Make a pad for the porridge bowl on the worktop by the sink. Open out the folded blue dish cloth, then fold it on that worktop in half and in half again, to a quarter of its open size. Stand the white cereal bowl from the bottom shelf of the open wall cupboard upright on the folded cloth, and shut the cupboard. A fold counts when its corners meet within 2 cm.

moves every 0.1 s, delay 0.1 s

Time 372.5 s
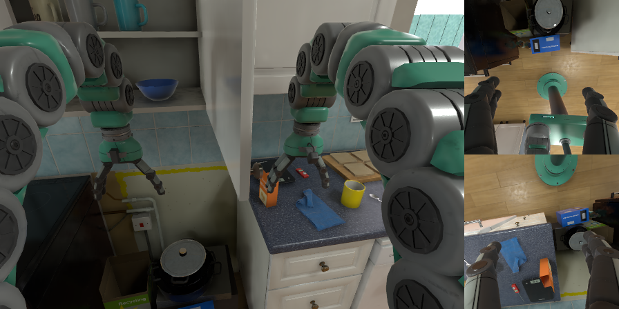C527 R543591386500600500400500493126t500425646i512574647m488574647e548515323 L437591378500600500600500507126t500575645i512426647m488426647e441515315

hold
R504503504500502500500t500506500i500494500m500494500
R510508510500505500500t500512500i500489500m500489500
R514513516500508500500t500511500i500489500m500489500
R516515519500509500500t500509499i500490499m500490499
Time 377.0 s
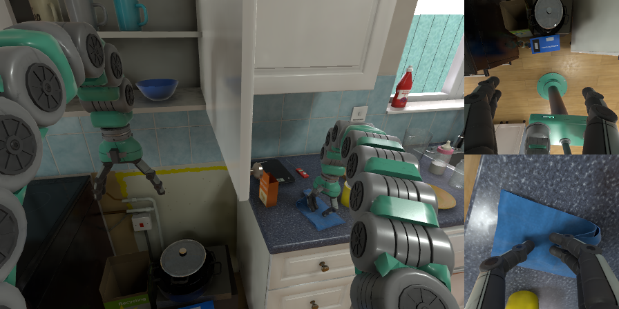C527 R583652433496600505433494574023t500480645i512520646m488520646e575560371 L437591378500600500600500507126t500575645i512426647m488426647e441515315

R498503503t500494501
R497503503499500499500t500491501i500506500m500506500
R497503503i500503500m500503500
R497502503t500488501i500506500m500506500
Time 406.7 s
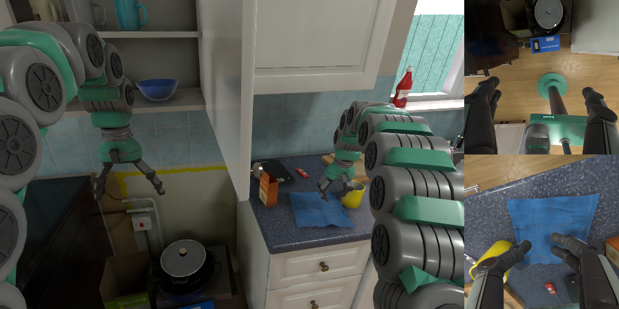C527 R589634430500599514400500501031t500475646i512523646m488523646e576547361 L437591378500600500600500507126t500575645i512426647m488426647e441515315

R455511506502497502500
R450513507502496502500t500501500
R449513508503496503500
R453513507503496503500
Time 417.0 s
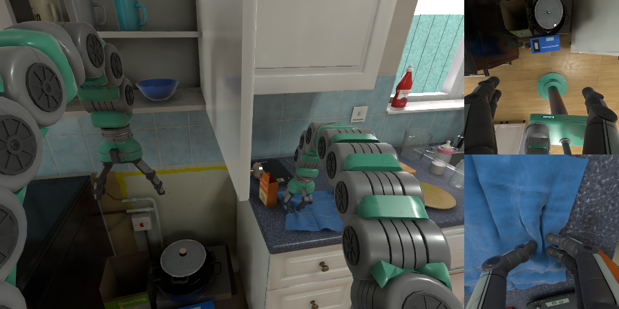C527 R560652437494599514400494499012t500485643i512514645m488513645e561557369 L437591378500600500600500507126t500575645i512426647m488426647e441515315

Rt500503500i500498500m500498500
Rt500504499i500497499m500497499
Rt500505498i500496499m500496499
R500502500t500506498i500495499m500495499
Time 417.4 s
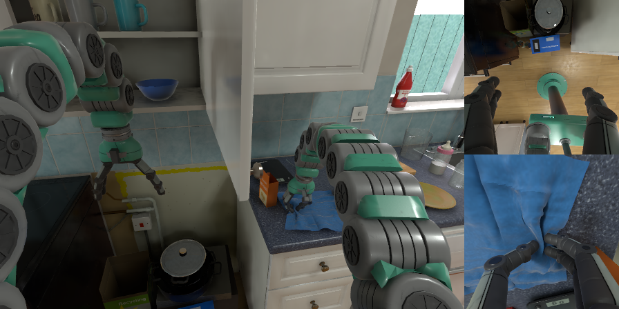C527 R560652437494599514400494499006t500488643i512511644m488511645e561557369 L437591378500600500600500507126t500575645i512426647m488426647e441515315

Rt500506498i500495499m500495498
Rt500505499i500495500m500495499
Rt500504499i500496500m500496499
hold
Rt500508497i500494498m500493498
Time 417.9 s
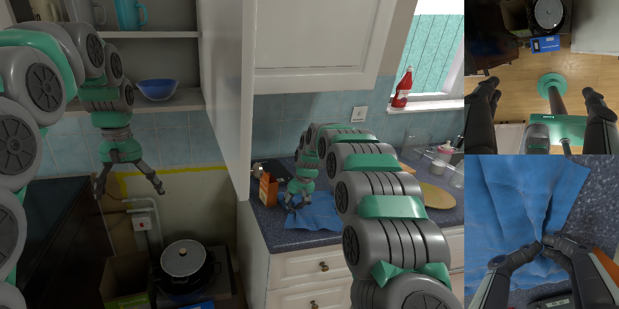C527 R560653437494599514400494499000t500493642i512506644m488506644e561557370 L437591378500600500600500507126t500575645i512426647m488426647e441515315

Rt500513494i500489496m500489496
R500502500t500514493i500488495m500488495
Rt500515492i500488495m500488494
Ri500488495m500488494
R501500500
R501498500
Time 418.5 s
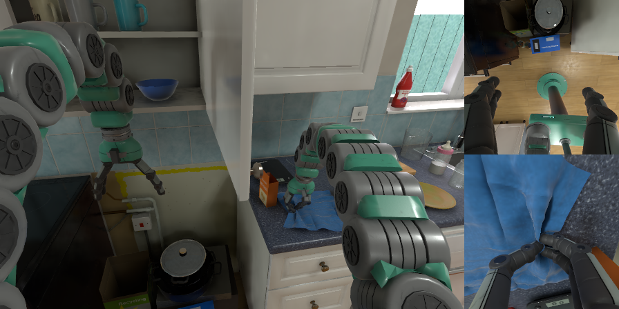C527 R560653437494599514400494499000t500494642i512505644m488505644e561557370 L437591378500600500600500507126t500575645i512426647m488426647e441515315

R502496500
R503493500t500509496i500492497m500492497
R505491500t500504499i500497499m500497499
R506489500
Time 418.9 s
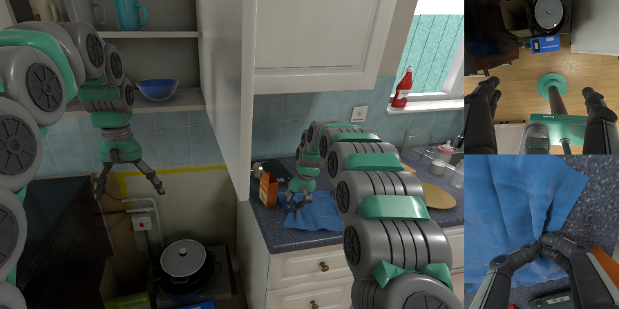C527 R561650437494599514400494499000t500494642i512505644m488505645e561556369 L437591378500600500600500507126t500575645i512426647m488426647e441515315

R507488500m500496499
R507487501i500496499
R504492501t500505498m500495498
hold
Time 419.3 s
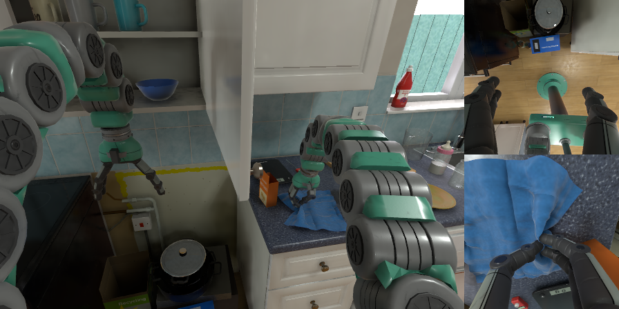C527 R564645437494599514400494499000t500494643i512505645m488505645e563554368 L437591378500600500600500507126t500575645i512426647m488426647e441515315

Ri500495498m500495498
R500500500
R500501500
R497506500t500504499i500497499m500496499
R494510500t500503499m500497499
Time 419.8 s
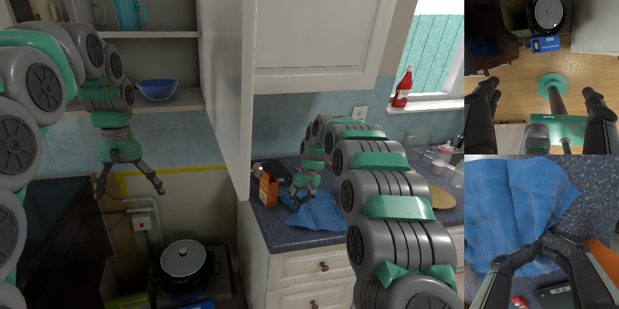C527 R564646437494599514400494499000t500494643i512505645m488505645e563554368 L437591378500600500600500507126t500575645i512426647m488426647e441515315

R492512500
R493511500i500497499
R494509500t500502499
R496507500500500501500i500498499m500497499
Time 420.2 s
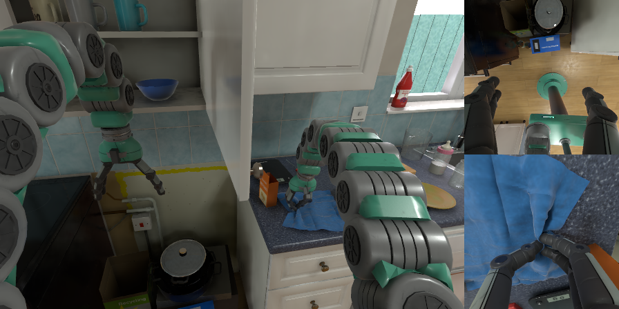C527 R561651437494599514400494499000t500494644i512505645m488505646e561556369 L437591378500600500600500507126t500575645i512426647m488426647e441515315

R498504500t500501500i500499500m500499500
R499502499500500502500t500496501i500504501m500504500
R498500499t500493502i500507501m500507501
R497500499i500506501
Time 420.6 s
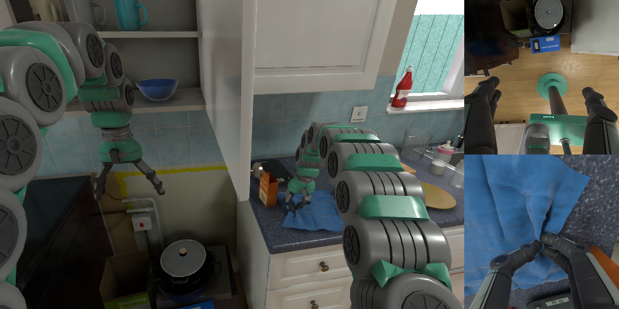C527 R560652437492599514400492499000t500492644i512507646m488507646e562557369 L437591378500600500600500507126t500575645i512426647m488426647e441515315

R496500499t500492501i500510501m500508501
R496501499t500495500i500504500m500504500
R495501499500500499500t500490500i500507500m500507500
R495501499t500494501i500502500m500503500
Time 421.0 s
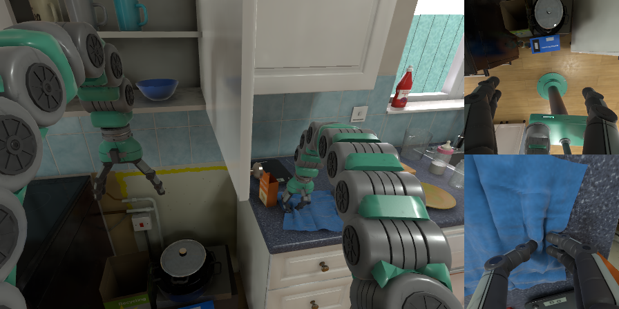C527 R558652436492599514400492499013t500484645i512515646m488515647e561557369 L437591378500600500600500507126t500575645i512426647m488426647e441515315

R496501499500500499500t500489500i500507500m500507500
R496501499500501499500i500504500m500504500
R496501499t500487500i500509500m500508500
R496501499500500499500t500492501i500504500m500504500
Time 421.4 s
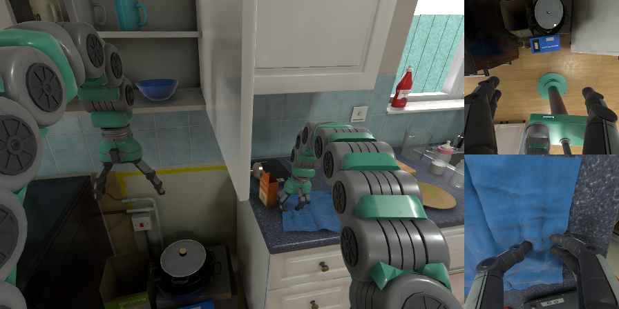C527 R556652436494599514400494499029t500474645i512521646m488521647e559556369 L437591378500600500600500507126t500575645i512426647m488426647e441515315

R496501499t500489500i500508500m500508500
R496501499500500499500
R497501500t500491500i500507500m500507500
R498499500t500500501i500496500m500496500
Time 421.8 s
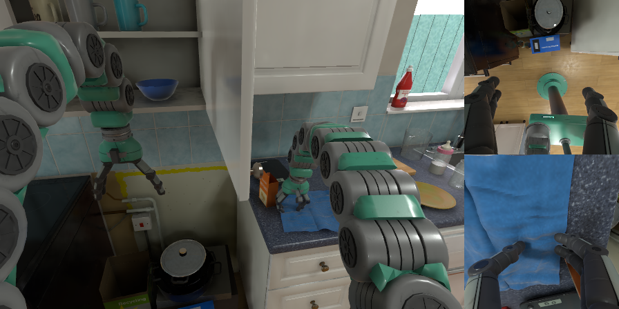C527 R555652435495599514400496499047t500464645i512529647m488529647e557556368 L437591378500600500600500507126t500575645i512426647m488426647e441515315

R499493500t500510501i500495500
R498486499t500511500
R493480498500500498500t500503499m500497499
R489478497499500497500t500506498i500492498m500492498
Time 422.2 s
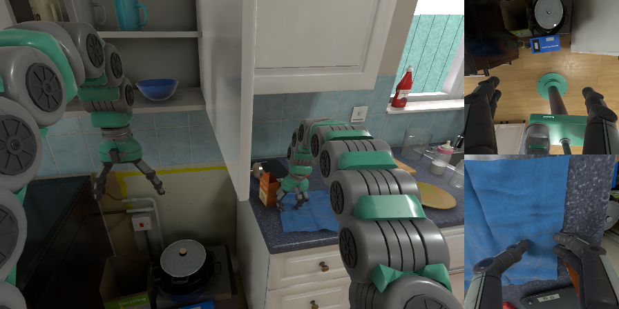C527 R554648435496599515400496499036t500471645i512525646m488525647e556554368 L437591378500600500600500507126t500575645i512426647m488426647e441515315

R488482497499501497500t500501500i500499500m500499500
R490487499500501498500t500506500i500497500m500497500
R494493500t500500501i500503501m500503501
Rt500501500i500499500m500501500
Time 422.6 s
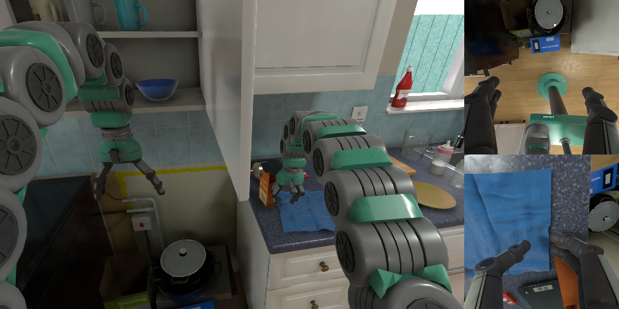C527 R550642434500599514400500500029t500475645i512522646m488521646e551551365 L437591378500600500600500507126t500575645i512426647m488426647e441515315

Ri500502500m500503500
Rm500502500
R500500500500499500500
R500503501500497502500
R501506501500495504500
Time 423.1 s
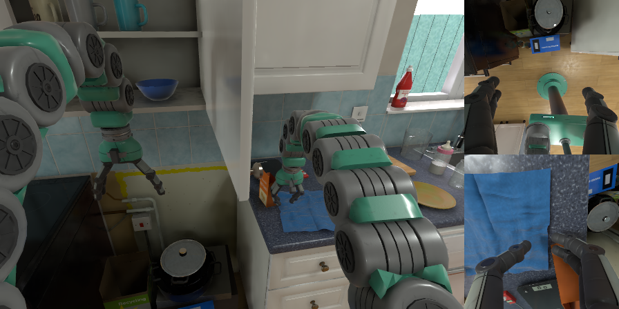C527 R549641434499599514400499499031t500475645i512523646m488524646e550550365 L437591378500600500600500507126t500575645i512426647m488426647e441515315

R502511501500495504500
R501515501500496503500
R500517501500497502500
R500516500
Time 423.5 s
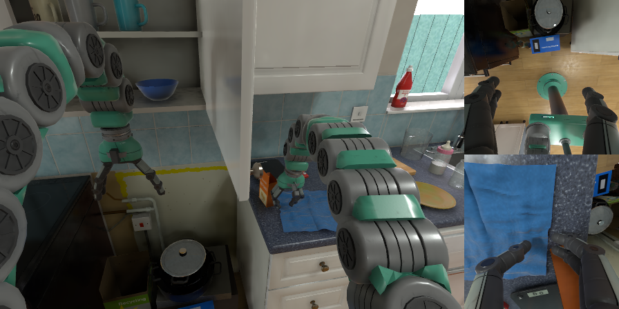C527 R550646435493599514400494492031t500475645i512524646m488524646e554552367 L437591378500600500600500507126t500575645i512426647m488426647e441515315

R500516499
R500514499t500502500i500498500m500498500
R500509499500500501500t500501500i500499500m500499500
Rt500505499i500496499m500496499
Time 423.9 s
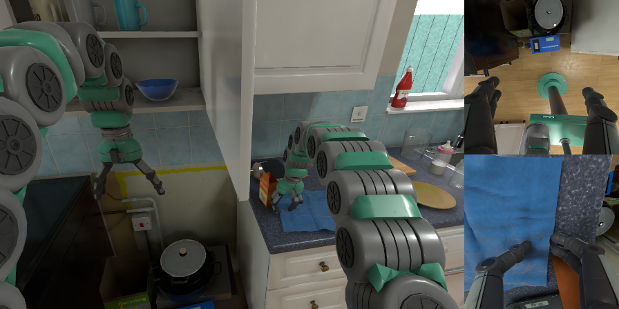C527 R550652435493599514401494492030t500476645i512523646m488523646e554556368 L437591378500600500600500507126t500575645i512426647m488426647e441515315

R500502500t500503501i500496500m500496500
R500502500499500501500
R500502500499500502500t500502501i500497501m500497501
Ri500500501m500500501
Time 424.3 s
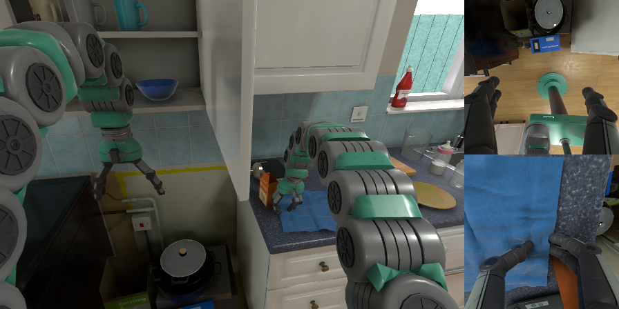C527 R550652435492599513401493491023t500479645i512519646m488519646e555556368 L437591378500600500600500507126t500575645i512426647m488426647e441515315

Rt500504499i500497499m500497499
Rt500509497i500492497m500492497
Rt500512496i500490497m500490497
R500501500
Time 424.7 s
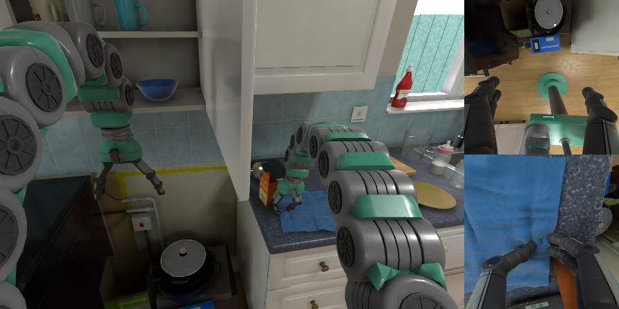C527 R550652435491599513401492491011t500486643i512514645m488514645e556556369 L437591378500600500600500507126t500575645i512426647m488426647e441515315

Rt500506499i500494499m500495499
Rt500504499i500495499m500496499
Rt500504499i500496499m500496499
R500501500i500496499m500496499
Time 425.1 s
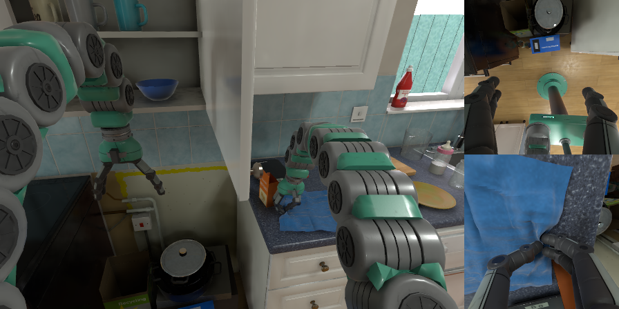C527 R550652435491599513401492492000t500494641i512508644m488508643e556556369 L437591378500600500600500507126t500575645i512426647m488426647e441515315

Rm500497500
R500502500t500503499i500496499
Rt500504499
Ri500496499m500497499
Ri500495499
Rt500505499
hold
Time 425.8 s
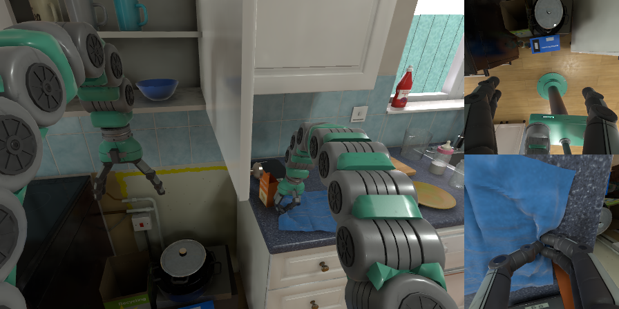C527 R550652435490599513401491492000t500495642i512507644m488505644e556556369 L437591378500600500600500507126t500575645i512426647m488426647e441515315

Rt500505498i500494498m500496499
Rt500505498
Rt500512494i500488495m500491496
Rt500515492i500486494m500489495
Rm500488495
R500502500t500514492i500485494
R500501500t500514492
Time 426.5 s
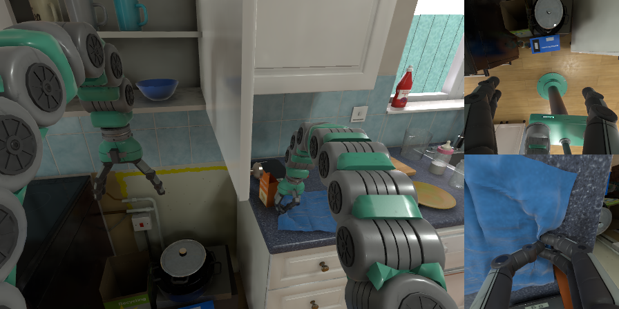C527 R550652435490599513401491492000t500496642i512507644m488500642e556556369 L437591378500600500600500507126t500575645i512426647m488426647e441515315

R500500500
R501498500
R502495500t500515492i500485493
R504492500m500492496
R505490500t500509496i500489496m500497499
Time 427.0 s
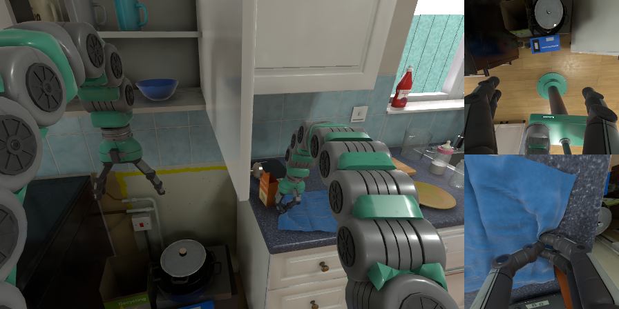C527 R550651435490599513401492492000t500497642i512506645m488500643e556556368 L437591378500600500600500507126t500575645i512426647m488426647e441515315

R507488500t500503499i500494498m500501501
R508487500i500493498
R506490500t500504498m500499500
R503495501i500492497
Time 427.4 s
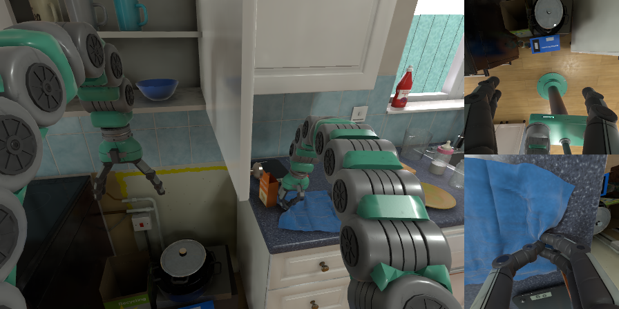C527 R553646435490599513401491492000t500497643i512507646m488501644e558553367 L437591378500600500600500507126t500575645i512426647m488426647e441515315

Rt500505498
hold
hold
R505495500499501499500
R512488500497502498500
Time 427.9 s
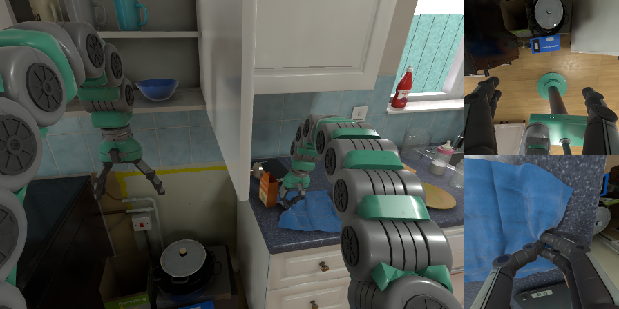C527 R554645435491599513401492492000t500497643i512507646m488501644e559553367 L437591378500600500600500507126t500575645i512426647m488426647e441515315

R520481500495504497500
R526478499493505496500
R530478500494505495500t500506497i500491496m500497499
R532483500495504495500t500509496i500489495m500495498
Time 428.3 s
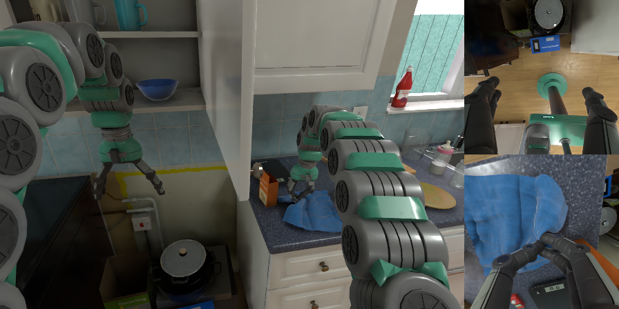C527 R563638435496600506400496498000t500497643i512507646m488501644e561552369 L437591378500600500600500507126t500575645i512426647m488426647e441515315

R533493499498503497500t500511494i500487494m500494497
R532508498502502499500t500513493i500485493m500492496
R530516498505501499500t500511494i500486494m500494497
R529519497506500499500t500508496i500489495m500496498
